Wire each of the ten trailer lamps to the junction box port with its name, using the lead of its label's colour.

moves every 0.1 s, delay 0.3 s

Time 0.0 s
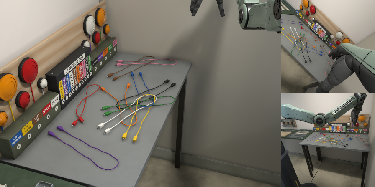C531 R580621633500600500401500513115t519487648i527625649m505626650r484626645e609599556

hold
Rm500498500
Ri497500500m500477498r500488501
Ri495500500m501448482r500451492
Ri493500499m502436455r502430465
Rm502454450r503441438
Rm502481465r503473445
Rr501495471
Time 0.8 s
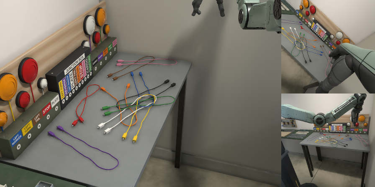C531 R580621633500600500401500513098t519487648i523624649m506584639r483591643e609599556

Rm500499492r500500491
Ri500501500
R500502499500501500500t500503501i500497500m500500496r500500499
R499505499499503500500t500507501i500493500
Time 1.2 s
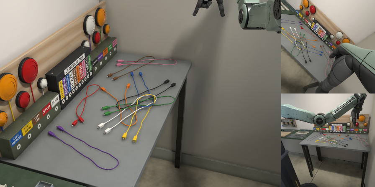C531 R580621633500600500401500513081t520487647i520621650m508553595r486548581e609599556

R497510498498506500500t500510501i500491500
R496516496497509501500t500511500i500491500
R495522495496513501500t500510500i500490500
R495526494495515501500t500510500i500490500
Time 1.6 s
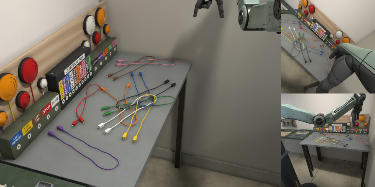C531 R579622633500600499401500517072t520492649i520615650m508553590r487548580e609600555

R494528494494516502500t500510500i500489500
R494528494495516502500t500511500i500489500
R494528494495516502500t500511500i500489500
R494528493495516503500t500510500i500489500
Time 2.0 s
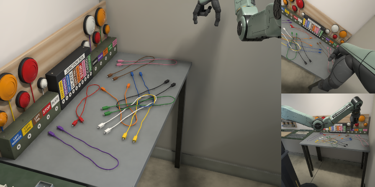C531 R577633630497600492407500536053t520505649i520602650m508553590r486548580e608609551

R494527493496515503500t500510500i500490500
R495528493496516503500t500510500i501489500
R495528493496516504500t500510500i500495500
R495528493496516504500t500510500i500495500
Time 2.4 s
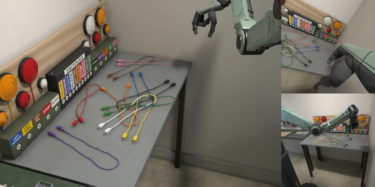C531 R574645627490599486418500558033t520518649i520588650m508553590r486548580e607620544

R495528493496516504500t500499500i500498500
R495528493497516504500t500503499i501492499m500500499r500500499
R495528493497516505500t500501500i500498500m500500501r500501500
R495528493497516505500t500505500i500499500m500500501r500500501
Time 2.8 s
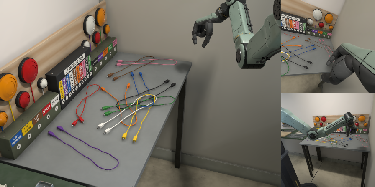C531 R571657625481597483435500576017t520530649i520580650m508553590r486548580e606631535

R495528492498516505500t500504500r500500501
R495529492498516505500i500496499m500500499
R495529492498516505500t500509498i501490498m500500496r500500497
R495528492498516505500t500501500i500499500m500500499r500500499
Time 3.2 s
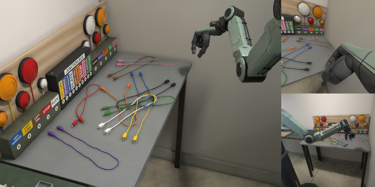C531 R568670622470594485456500590013t520532649i521577650m508552590r487548580e605640524

R495528492499516505500i499504501m500500501
R495529492499516505500r500500502
R495527492500514505500r500500501
R495523493500513505500
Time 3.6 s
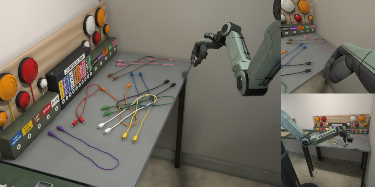C531 R566682619459591491479500598006t520537648i521572649m508552588r487548578e604648513

R497517495500510504500i500501500
R498511496500507502500
R499506498
hold
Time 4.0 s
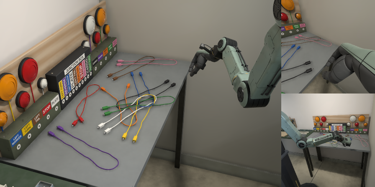C531 R563693616451587500500500600010t520535648i521576650m508553590r487548580e603654502

R500501500500500500500
hold
hold
R499500499
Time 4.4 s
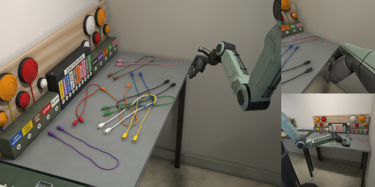C531 R563695616450587502504500600011t520535649i521577650m508553590r487548580e602655499

R498500499 B500500499
B500500497
R499499500 B500500496
R498499499 B500500495
R496500498500499500500 B500500494
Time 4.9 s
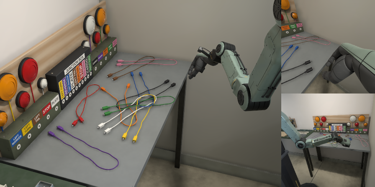C531 R562695615450587502504500600011t520535649i521577650m508553590r487548580e602655499

R495501497 B500500493
R494500497500499500500 B500500491
R493500497500499500500 B500500490
R492500497500498500500 B500500489
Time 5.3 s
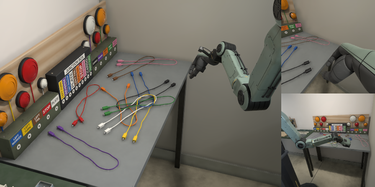C531 R563695616450587502505500600011t520535649i521577650m508553590r487548580e603655499

R490500496500498500500 B500500489
R489499495500498500500 B500500488
R488500494500498500500 B500500487
R487500494500497500500 B500500485
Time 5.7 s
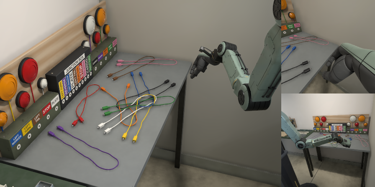C531 R565695617450587503506500600011t520535649i521577650m508553590r487548580e603655499

R486500494500497500500 B500500484
R485499494500497501500 B500500483
R484500493500497501500 B500500483
R483500493500497500500 B500500482
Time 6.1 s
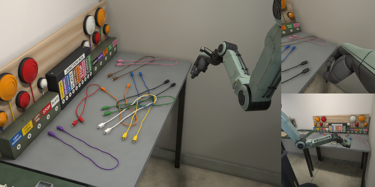C531 R566695617451587503506500600011t520535649i521577650m508553590r487548580e604656499

R481499492500497500500 B500500481
R480499492500496500500 B500500481
R480500492500496500500 B500500480
R480500491500496500500 B500500479
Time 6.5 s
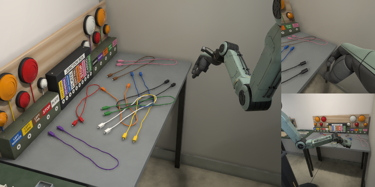C531 R567695617450587504507500600011t520535649i521577650m508553590r487548580e604656499

R480500491500496500500 B500500478
R478500491500496500500 B500500478
R477500490500496501500 B500500477
R476500490500496501500 B500500477
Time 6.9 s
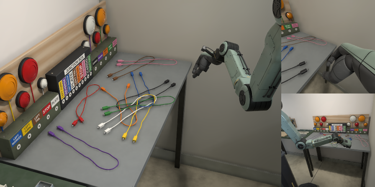C531 R568695618451587504508500600011t520535649i521577650m508553590r487548580e605656500

R476500490500496500500 B500500476
R475500490500495500500 B500500476
R475500490500495500500 B500500476
R475500490500495500500 B500500476
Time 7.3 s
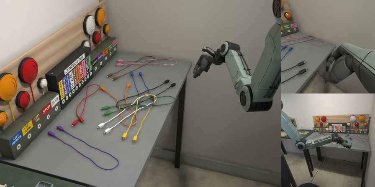C531 R569695618450587505509500600011t520535649i521577650m508553590r487548580e605657499

R474500489500495501500 B500500475
R474500489500495501500 B500500475
R474499489500495500500 B500500475
R474499489500495500500 B500500475
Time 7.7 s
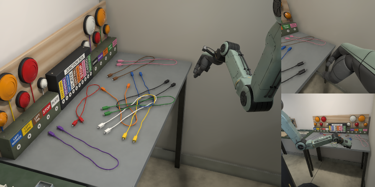C531 R569695618451587505509500600011t520535649i521577650m508553590r487548580e606657500

R474500489500495500500 B500500476
R473500489500495500500 B500500476
R474500490500495500500 B500500476
R475500490499495501500 B500500475
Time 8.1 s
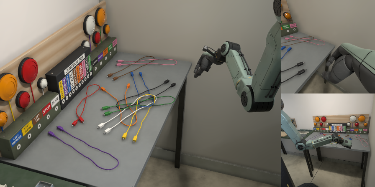C531 R570695618451587505509499600011t520535649i521577650m508553590r487548580e607657500

R475500490499495501500 B500500476
R474500490500495500500 B500500476
R474500489500495500500 B500500477
R474499489500495500500 B500500477
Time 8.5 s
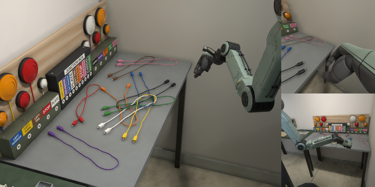C531 R570695618450587505509500600011t520535649i521577650m508553590r487548580e607658500

R475499490500496500500 B500500478
R476500490500496501500 B500500478
R476501490500495501500 B500500479
R477500491500495500500 B500500480
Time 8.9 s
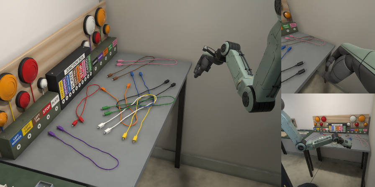C531 R570695618451587504509500600011t520535649i521577650m508553590r487548580e608658500

R477500491500496500500 B500500480
R478500491500496500500 B500500481
R479500491500496500500 B500500482
R480499491500496501500 B500500483
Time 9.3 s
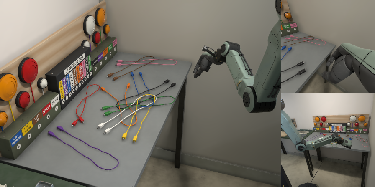C531 R569695618451587504508500600011t520535649i521577650m508553590r487548580e609658500

R481500492500496501500 B500500483
R481500493500497500500 B500500484
R482500493500497500500 B500500485
R483499493500497500500 B500500486
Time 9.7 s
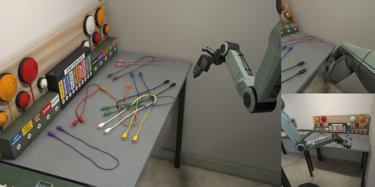C531 R569695618450587504508500600011t520535649i521577650m508553590r487548580e609659500

R485499494500497500500 B500500487
R485500494500497500500 B500500488
R486500494500497500500 B500500489
R487500495500497501500 B500500490
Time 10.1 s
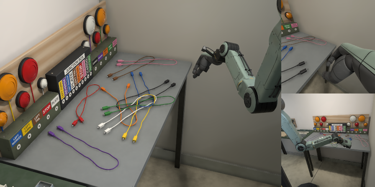C531 R568695618451587504508500600011t520535649i521577650m508553590r487548580e610659500

R488500495 B500500492
R490500495500498500500 B500500493
R491500496 B500500494
R492500497500498500500 B500500495
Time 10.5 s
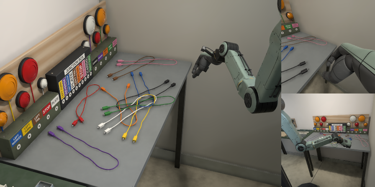C531 R567695617450587504507500600011t520535649i521577650m508553590r487548580e610659500

R493500497 B500500496
R495500498 B500500497
R496500498500499500500
R496500498
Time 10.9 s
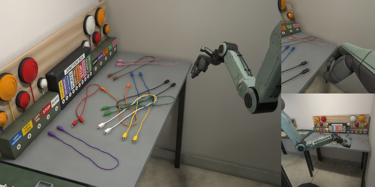C531 R566695617450587504506500600011t520535649i521577650m508553590r487548580e610659500

R497500499
R498500499
hold
hold
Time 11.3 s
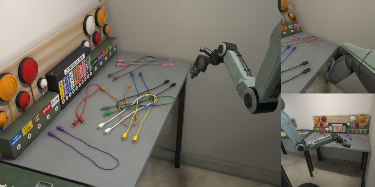C531 R565695616450587503506500600011t520535649i521577650m508553590r487548580e610659500

hold
B501500500
B506500501
B514500502
B523500503
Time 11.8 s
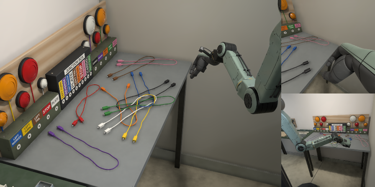C531 R564695616450587503506500600011t520535649i521577650m508553590r487548580e610659500

B531500505
B538500506
B544500507
B549500508
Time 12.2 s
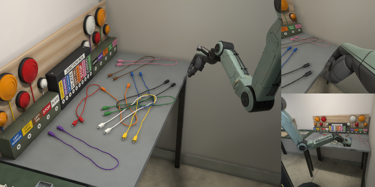C531 R561695620450587503505499600011t520535649i521577650m508553590r487548580e606659504

B554501509
B558501509
B561500507
B562500507
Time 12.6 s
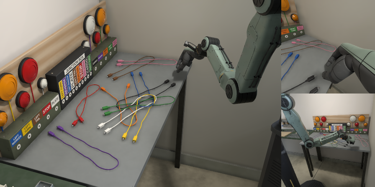C531 R546695634450587502503499600011t520535649i521577650m508553590r487548580e594659519

B561501510
B560501510
B558500507
B555500507
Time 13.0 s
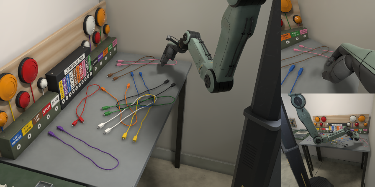C531 R525695653450587501501500600011t520535649i521577650m508553590r487548580e576659539

B551501509
B545501508
B538500504
B531500502
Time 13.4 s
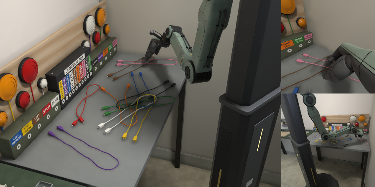C531 R504695671450587499498500600011t520535649i521577650m508553590r487548580e558659558

B524500503
B516500503
B508500502
hold
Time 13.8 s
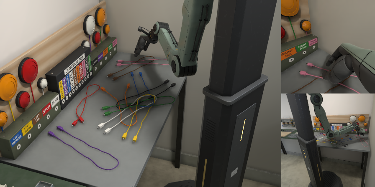C531 R490695682450587498496500600011t520535649i521577650m508553590r487548580e546659571

hold
hold
hold
hold
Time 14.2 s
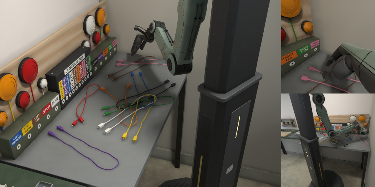C531 R486695685450587498496500600011t520535649i521577650m508553590r487548580e543659574

R496502502500499500500
R493504503500498500500
R490506506500497500500
R488507508500496500500
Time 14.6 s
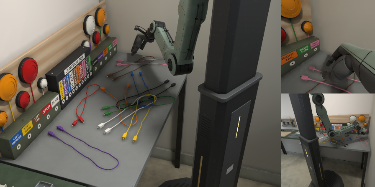C531 R486695685450587498496500600011t520535649i521577650m508553590r487548580e543659574

R489507507500497500500
R492505505500498500500
R496502502
hold
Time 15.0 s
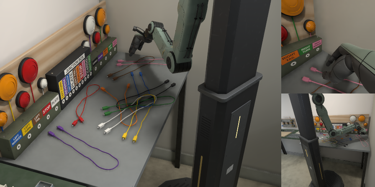C531 R482698687450587496491500600011t520535649i521577650m508553590r487548580e541658578

hold
hold
R496502500
R490505499500501500500
